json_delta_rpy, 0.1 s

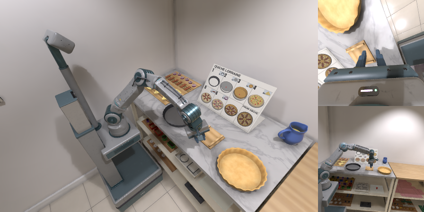R 332 -545 99, 25 -11 -96, -87 42 -27, 28. Base. Camera -109 -882 820, 40 64 -65, 80 -60 -10

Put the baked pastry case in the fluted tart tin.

{"arm": {"position": {"x": -2.4, "y": -17.6, "z": -1.7}, "rotation": {"roll": 0.1, "pitch": 0.0, "yaw": -3.7}}}
